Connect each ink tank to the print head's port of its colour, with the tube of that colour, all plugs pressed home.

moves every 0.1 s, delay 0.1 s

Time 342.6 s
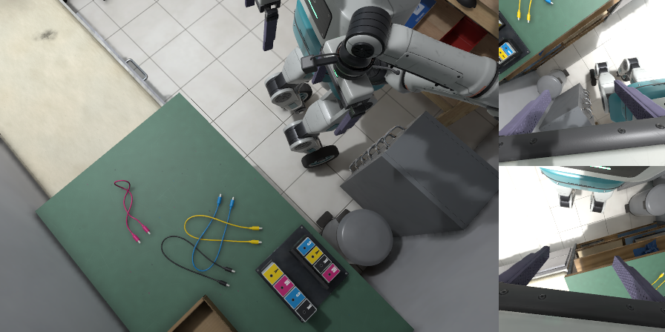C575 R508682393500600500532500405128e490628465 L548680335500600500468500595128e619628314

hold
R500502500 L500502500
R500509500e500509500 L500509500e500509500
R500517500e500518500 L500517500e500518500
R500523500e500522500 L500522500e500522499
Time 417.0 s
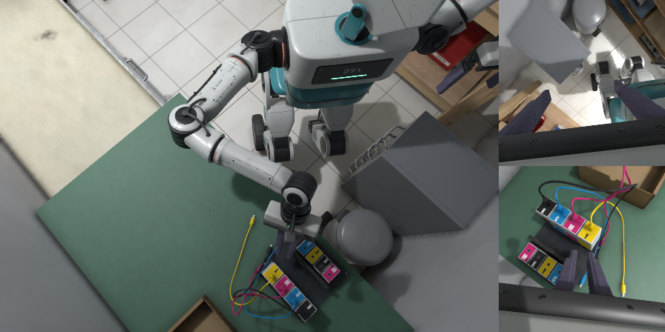C575 R524734252498589454408516535020e464684325 L647701359500600500401500488128e682650424

R490526511508498493500
R495517506
R498507503
hold
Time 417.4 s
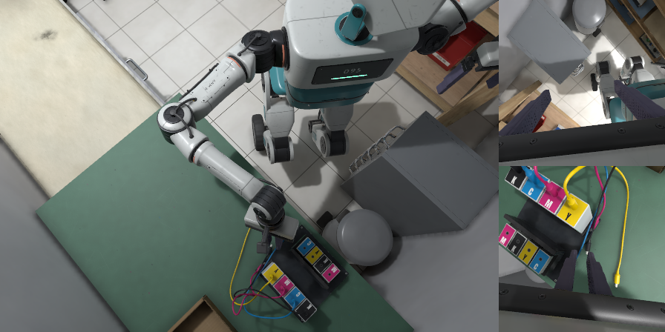C575 R520746258511594469408522534020e457690329 L647701359500600500401500488128e682650424

hold
hold
R497504500503501501500
R495509502506502503500
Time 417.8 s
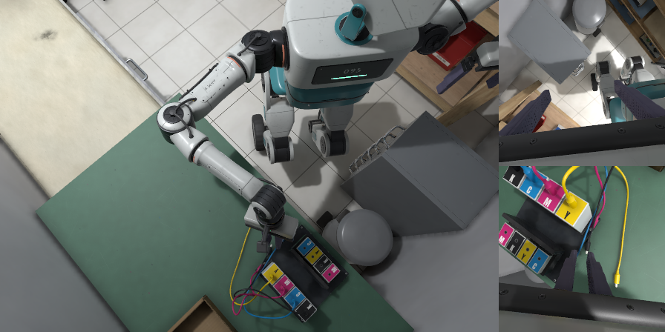C575 R519746258510595469408521534020e457690329 L647701359500600500401500488128e682650424

R495514504509502504500
R496517505511503505500
R498518504510503505500
R500515502508502504500e515498490
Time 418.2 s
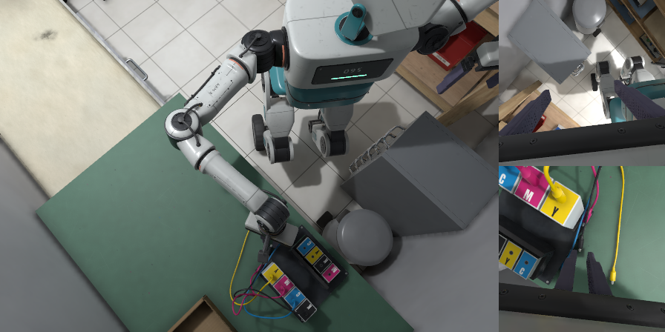C575 R517753259503598483409510540020e462691325 L647701359500600500401500488128e682650424

R500511500e509499494
R501506499
R502503496500500500500
R503501493
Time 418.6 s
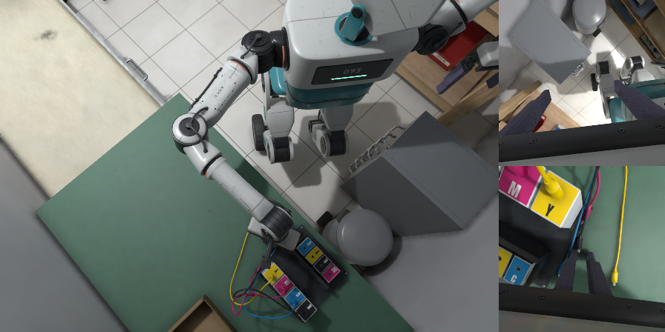C575 R518757259500599488409505542020e466691322 L647701359500600500401500488128e682650424

R501501491497499498500
R498500489494498495500
R495499488493497493500
R495500488493496493500
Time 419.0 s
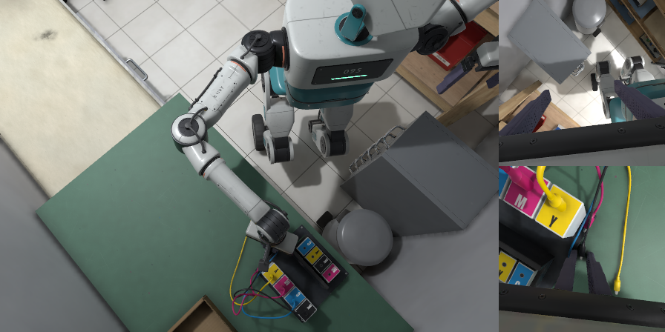C575 R517757254507598482409514538020e463693323 L647701359500600500401500488128e682650424

R496501490494497495500
R498501493496498497500
R499501496498499498500
R500500499499500499500
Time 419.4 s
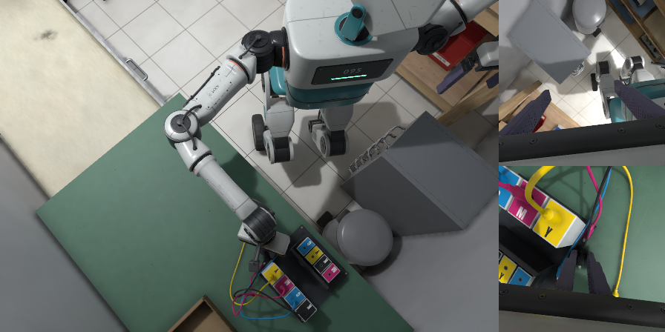C575 R516757251513596476408521534020e460694326 L647701359500600500401500488128e682650424

hold
R500500500500500500480
hold
hold
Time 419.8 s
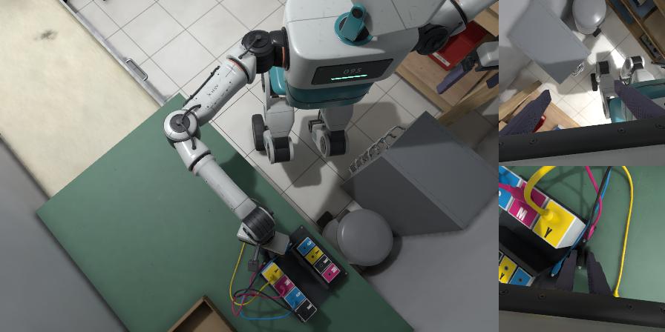C575 R516757251514596475409522534020e460695326 L647701359500600500401500488128e682650424

hold
hold
hold
hold
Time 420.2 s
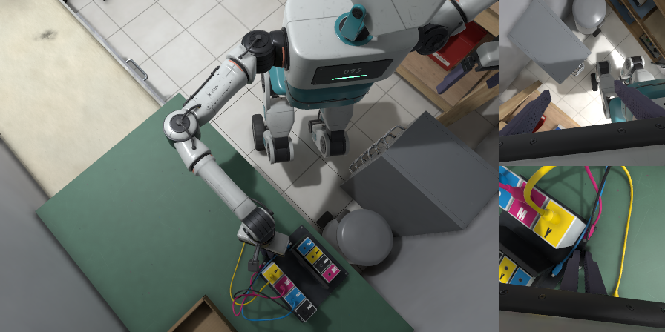C575 R516757251514596475409522534010e460695326 L647701359500600500401500488128e682650424

hold
hold
hold
hold
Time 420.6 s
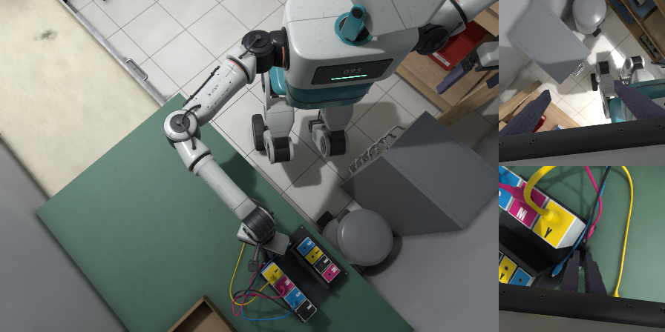C575 R516757251514596475409522534010e460695326 L647701359500600500401500488128e682650424

R501488500500500501500
R501475502499500502500
R502461505495500504500
R503451508490499508500
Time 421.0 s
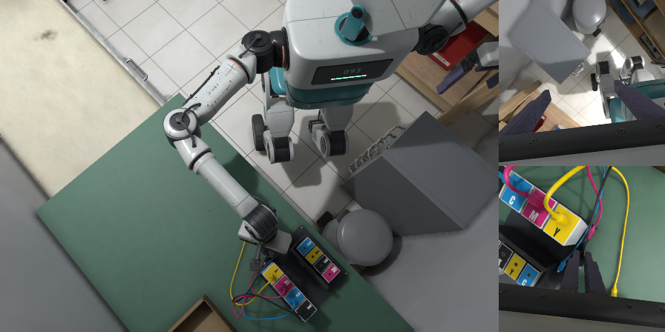C575 R516750252511596474408520534010e460692326 L647701359500600500401500488128e682650424

R506445508485499512500
R509443505480500514500e505471504
R511442501477501515500
R513442497475502514500
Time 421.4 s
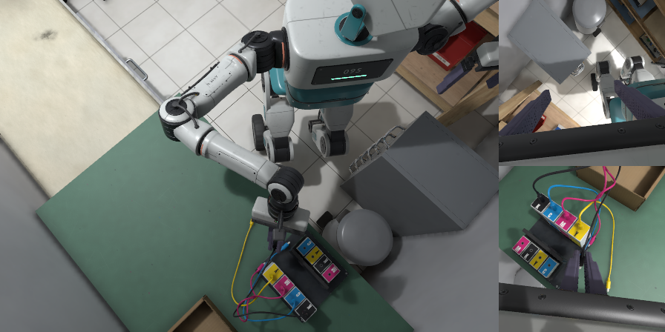C575 R519725254494586449405511529010e460682328 L647701359500600500401500488128e682650424

R515442493473502512500
R517443490471502511500
R521446488471503510500e526478493
R527452485472503509500e533480490
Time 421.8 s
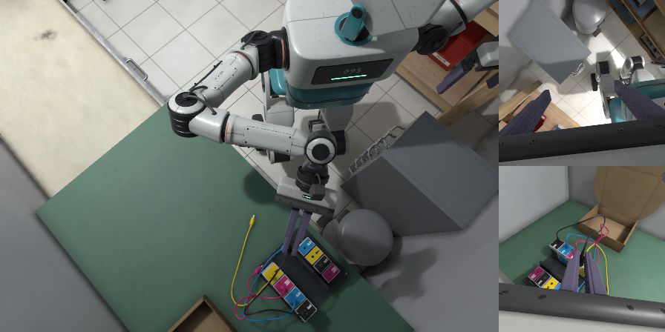C575 R528697250477550417405506530010e471669326 L647701359500600500401500488128e682650424

R537469481476502509500e544487485
R543490478481502508500
R542516480487502507500e555502482
R535537485492502505500e551502488
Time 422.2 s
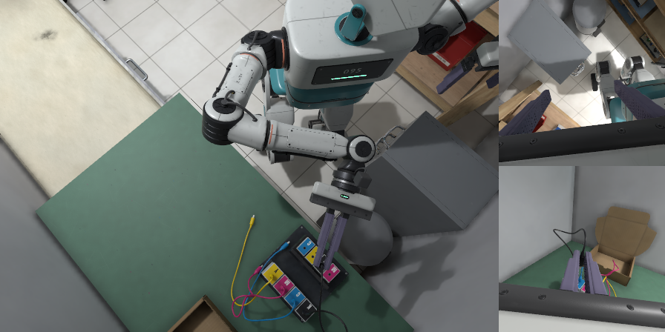C575 R545691242469521407405503532010e494666318 L647701359500600500401500488128e682650424

R521550492495502503500e540509490
R509557497497502502500e527521488
R503559502499502501500e520528488
R503558506500502501500e524522492
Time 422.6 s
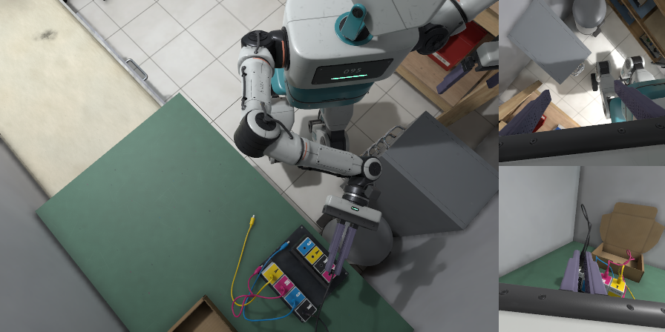C575 R552715240465514407406501535010e508674313 L647701359500600500401500488128e682650424

R503549506500502501500e523518495
R501538504501502501500
R500526501
R500516500
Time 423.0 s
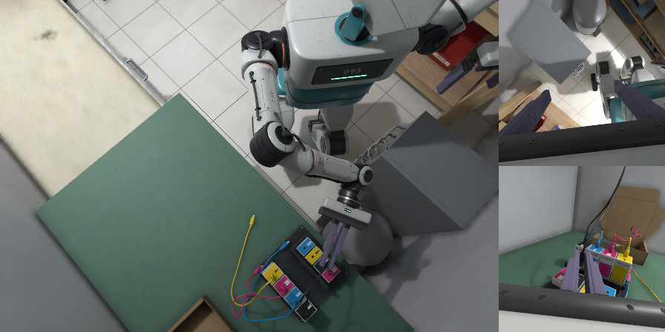C575 R553733241463513408407500538010e516682311 L647701359500600500401500488128e682650424

R500508500
R500502500
hold
R500499500500501500500
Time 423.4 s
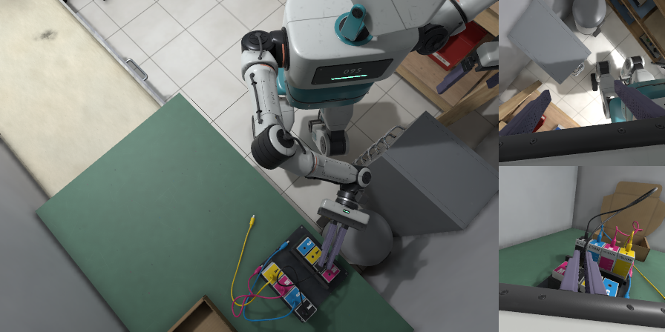C575 R553735242463514408407500538010e516683311 L647701359500600500401500488128e682650424

hold
R500500500500500500500
hold
hold
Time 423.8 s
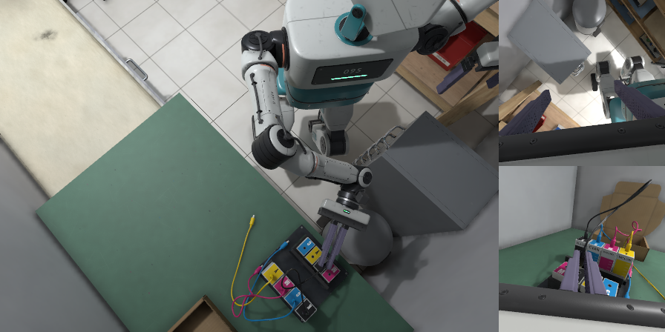C575 R552735241462514408408500538010e516683311 L647701359500600500401500488128e682650424

hold
R500502500
R501505501
R501507501
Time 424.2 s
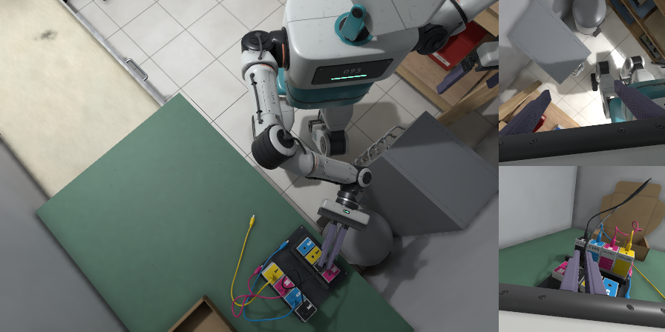C575 R553736242462514408408500538010e516684311 L647701359500600500401500488128e682650424

R500507500
R500508500501500499500
R501510500
R501509500
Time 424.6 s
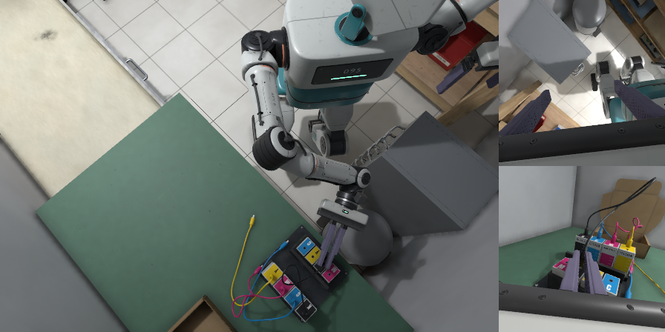C575 R552738242462514409408500538010e517685311 L647701359500600500401500488128e682650424

R501508500
R501508500503499499500
hold
R501509500
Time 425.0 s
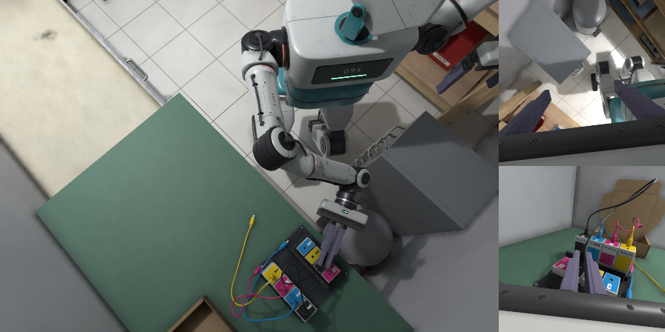C575 R552738242462513408408501538010e517686310 L647701359500600500401500488128e682650424

R501513500504500499500
R501519500505500499500
R501523501506499499500
R501527501507499498500
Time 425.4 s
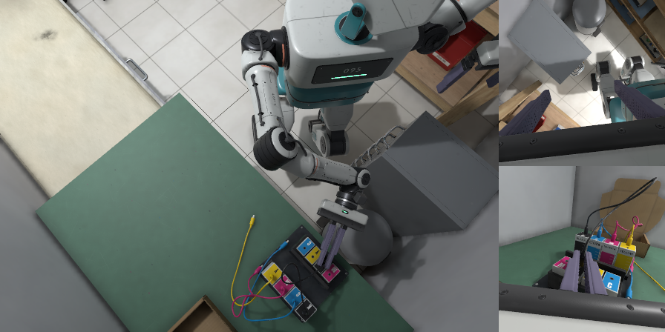C575 R552739242462513409408501539010e517687310 L647701360500600500401500488128e682650424

R501527501508499498500
R501529501
R501530501
R501528501
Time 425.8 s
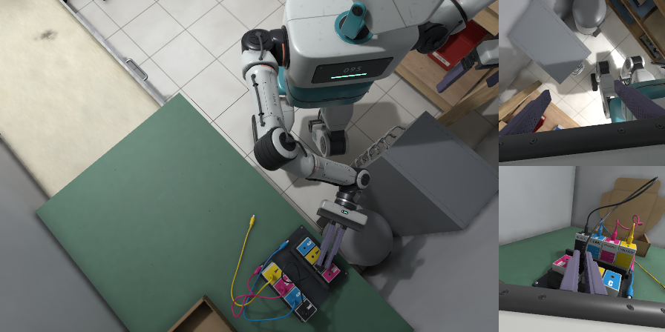C575 R552740242461512409408501539011e518688310 L647701360500600499401500488128e682650424

R501520501508498498500
R501511501506499499500
R501505500504499499500
R501501500502499500500e499493501
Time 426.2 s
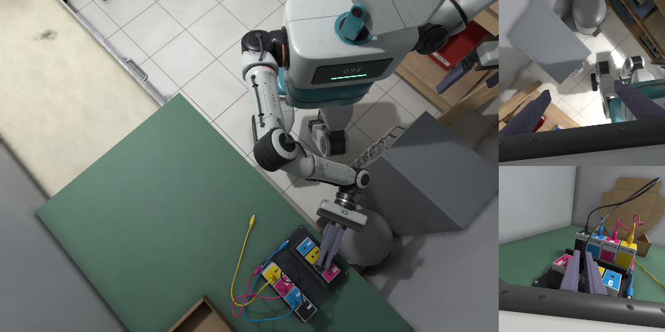C575 R552740242462514409408500539010e517688310 L647701359500600500401500488128e682650424

R501500500
hold
hold
R501500500500499499510
hold
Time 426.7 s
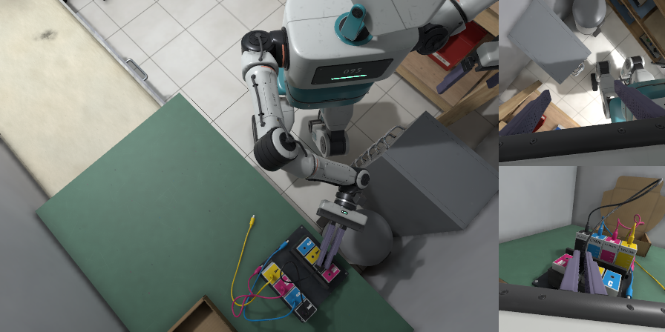C575 R552740242462514409408500538010e517686310 L647701359500600500401500488128e682650424

R501500501501500500500
hold
hold
hold
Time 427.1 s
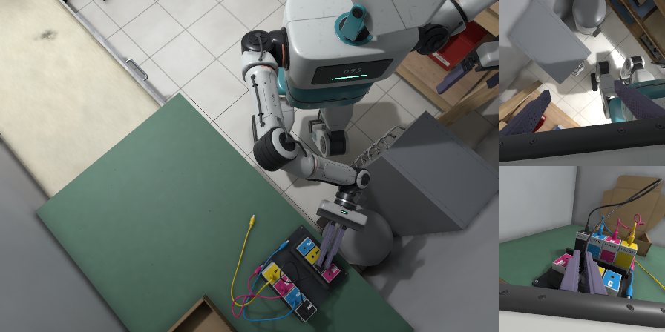C575 R552740242462515409408500538010e517686310 L647701359500600500401500488128e682650424

hold
hold
hold
hold
R501499505
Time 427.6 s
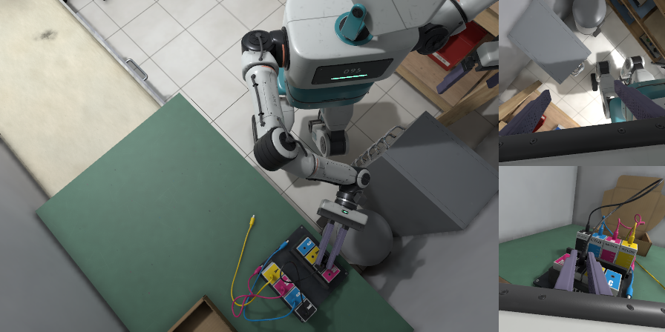C575 R553740242462515409408500538020e517686311 L647701359500600500401500488128e682650424

R504497515
R502492525501499498500e500486503
R493486533503498495500e490471506
R481484530507498491500e467468507
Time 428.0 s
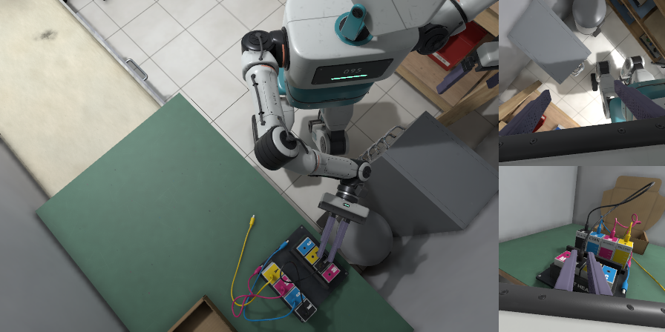C575 R554738248463516408407501537020e518683311 L647701359500600500401500488128e682650424

R472487521512496486500e442473509
R468492512515495482496e425478515
R467496507515494480500
R468500503515494480500
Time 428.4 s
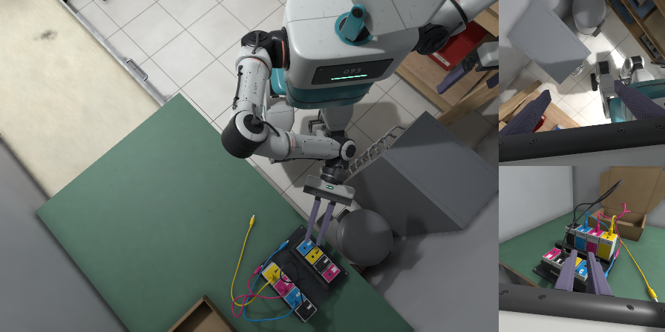C575 R541732259477541411407517532020e485670319 L647701359500600500401500488128e682650424

R468503501516494480500
R469504499516493480500
R470505497515493481500
R471507494515494481500
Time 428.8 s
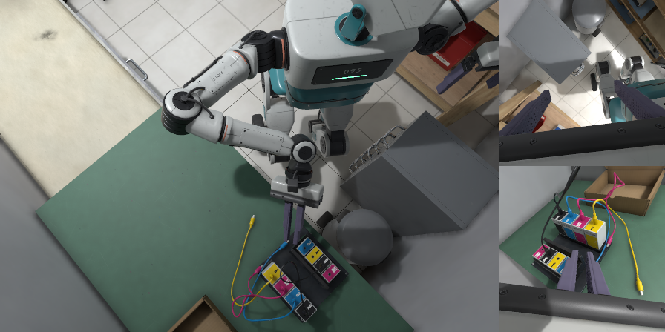C575 R527733259502564423412538529016e453678337 L647701359500600500401500488128e682650424

R472508491515494481500e466520535
R471509487513494482500e477517527
R471511482512495484500
R471514476509496488500
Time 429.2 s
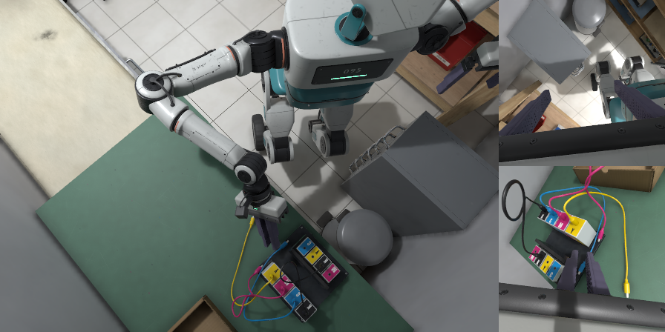C575 R516736255526574438421553531016e443684347 L647701359500600500401500488128e682650424

R471516470504497493500
R476516471
R483513477500500500500
R490507486
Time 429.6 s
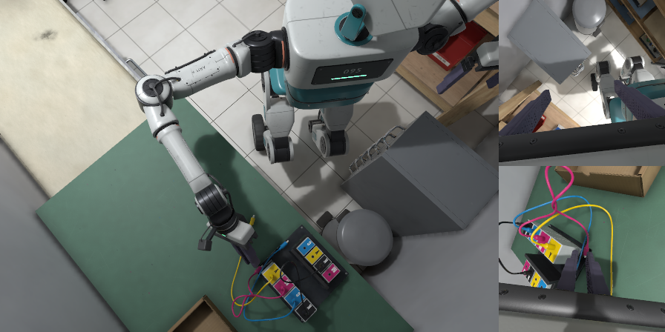C575 R504743243538575446427560533016e443689346 L647701359500600500401500488128e682650424

R496503495
hold
hold
hold
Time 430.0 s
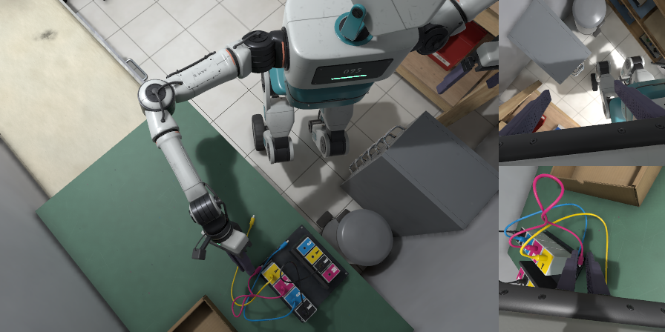C575 R501745239537575445427560533016e444689344 L647701359500600500401500488128e682650424

R503506496
R507512492500501500500
R508515489
R507515489500501501500
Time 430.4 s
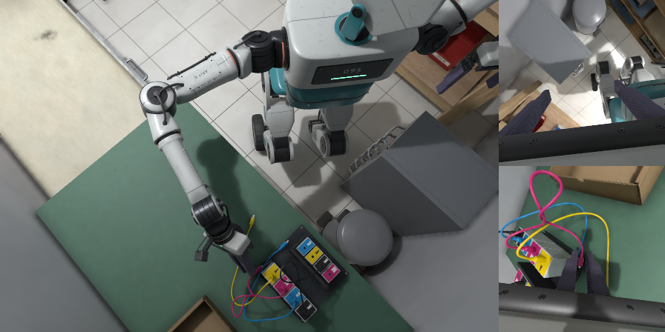C575 R503749237537575445427560533016e446690341 L647701359500600500401500488128e682650424

R505511492
R503507495
R502503498
hold
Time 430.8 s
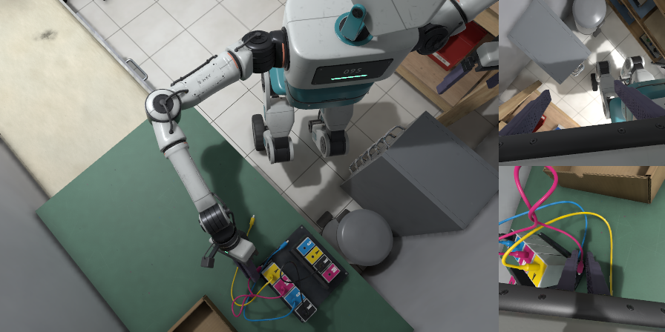C575 R505753234536575445427559534016e448691338 L647701359500600500401500488128e682650424

hold
R499500500500500500484
hold
R500500500
hold
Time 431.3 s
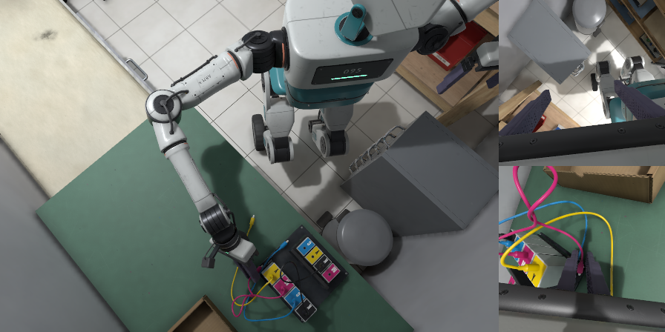C575 R505753234536575445427559534016e448691338 L647701359500600500401500488128e682650424

hold
hold
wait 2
R496497504507500498500
R492492509513499497500
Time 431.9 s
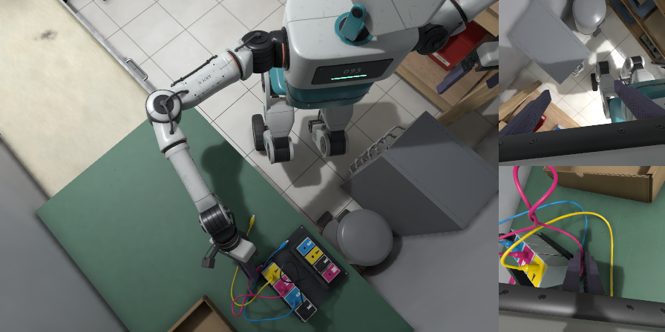C575 R505753234536576446427559535007e449690337 L647701359500600500401500488128e682650424

R494479514512499500500
R498466519507499504500e500481505
R503458521496499510500e493478516
R508455520485500514500e488481523
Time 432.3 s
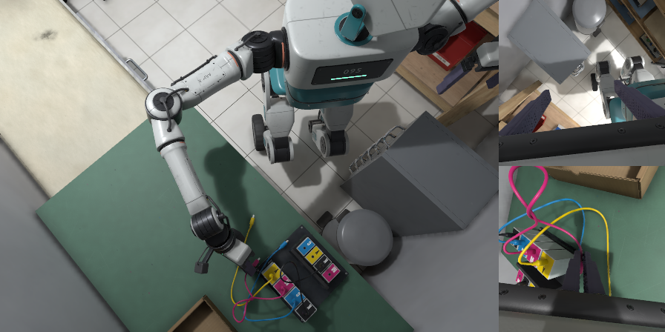C575 R503742241534583456425552541007e448684340 L647701359500600500401500488128e682650424

R514455519480500516500
R521455518480500516500
R529458515481501516500
R536460513481501516500
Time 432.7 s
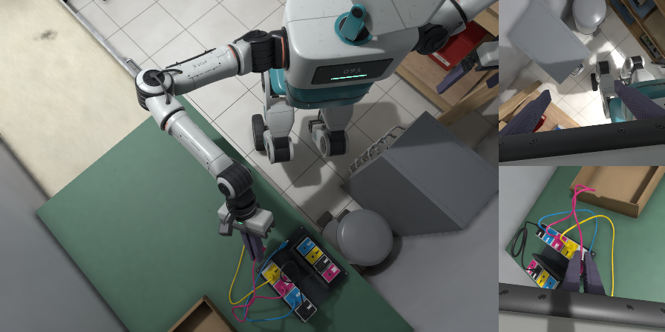C575 R509724249517575436415544529007e446678346 L647701359500600500401500488128e682650424

R542463510480501516500e530467483
R546466506480502516500e543462476
R550471499482503515500e557464470
R552476491484504513500e569470468
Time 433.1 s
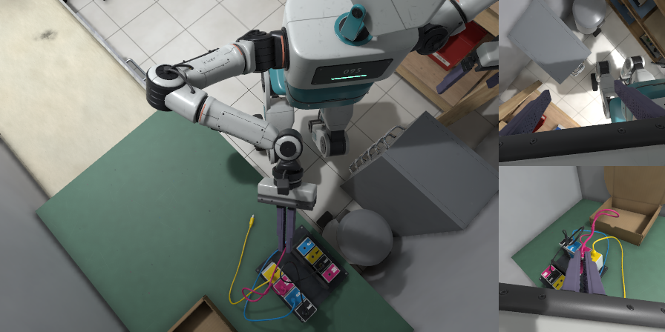C575 R529705253497551414405526519007e466660335 L647701359500600500401500488128e682650424

R552485481486506512500e576480469
R550494474488506511500e579493472
R541511472491506510500
R530528472494506509500
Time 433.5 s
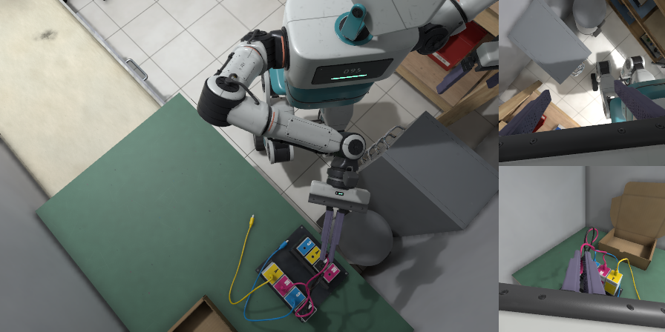C575 R552700244480531407404513525007e499657323 L647701359500600500401500488128e682650424

R517544476497506508500
R506552483498506507500
R500549490499505505500e528530488
R500540496501504503500
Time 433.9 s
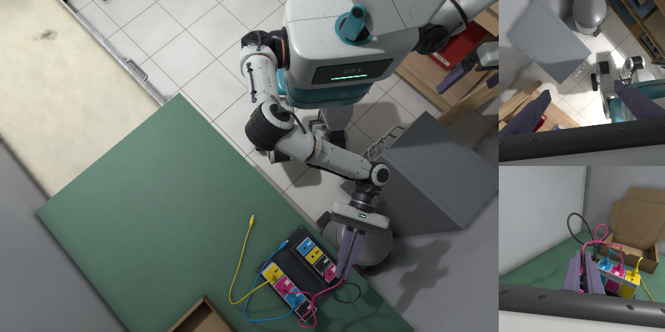C575 R558720235468523408406503534007e517670315 L647701359500600500401500488128e682650424

R500527499501503502500
R499517500501502502500
R500509500
hold
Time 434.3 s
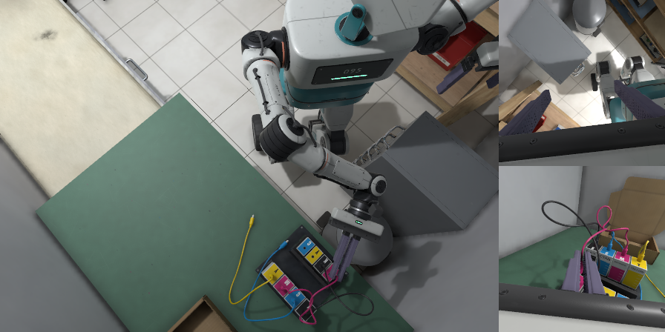C575 R558730234463523410407500538007e521676314 L647701359500600500401500488128e682650424

hold
hold
R499502501498500498500
R498504501496500496500
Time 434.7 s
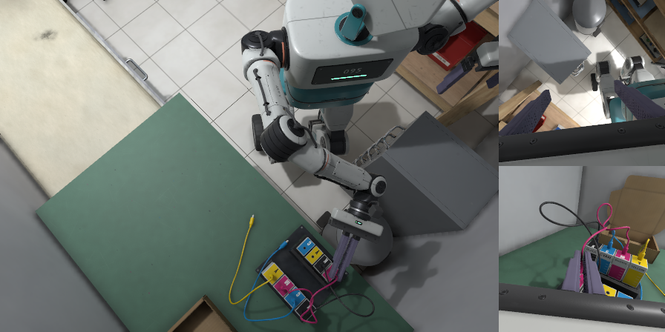C575 R558731234464522410407502538007e521676314 L647701359500600500401500488128e682650424

R498506501
R499507501
R500509500
R500510500501500499500
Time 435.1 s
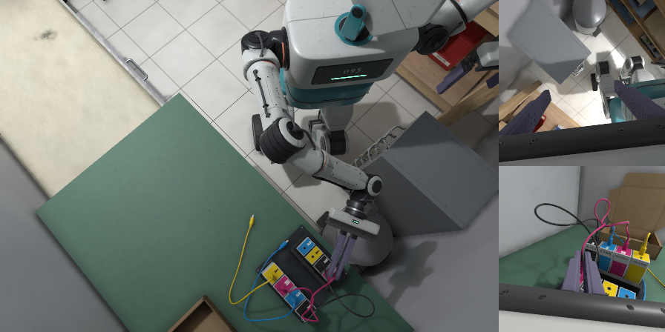C575 R558733235464521409407505538007e521678313 L647701359500600500401500488128e682650424

R500509500502500499500
hold
hold
hold
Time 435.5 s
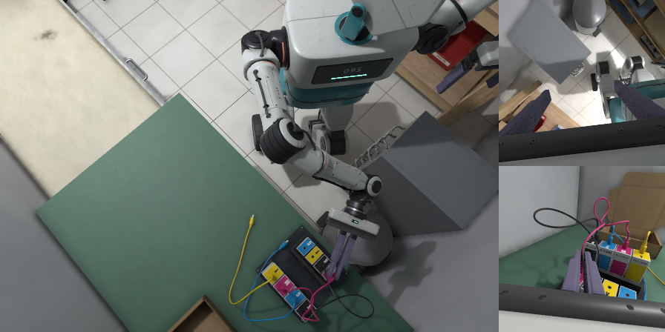C575 R557733235464521409408505538007e521679313 L647701359500600500401500488128e682650424

hold
R500514500503500499500
R500520500504500499500
R500523500506500499500
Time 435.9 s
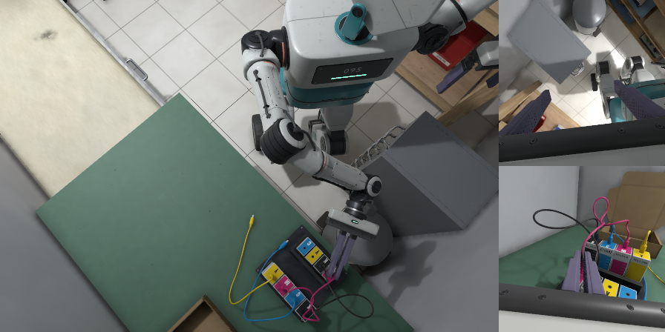C575 R557734235463520409408506538007e521680313 L647701360500600500401500488128e682650424

R501527500507499498500
R501527500507499498500
R500530500508499498500
hold
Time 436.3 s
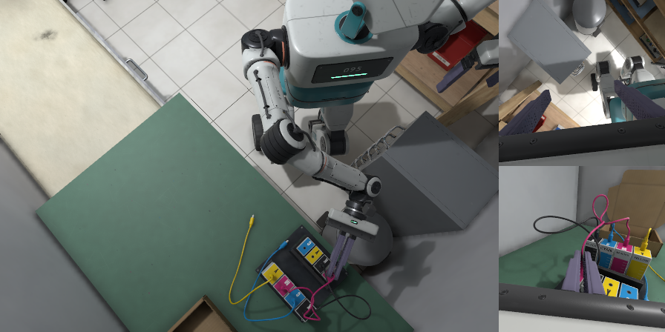C575 R557735235463521409408506538007e521681312 L647701360500600499401500488128e682650424

R500529500
R501521500507499499500
R500513500505499500500
R500507500503499500500
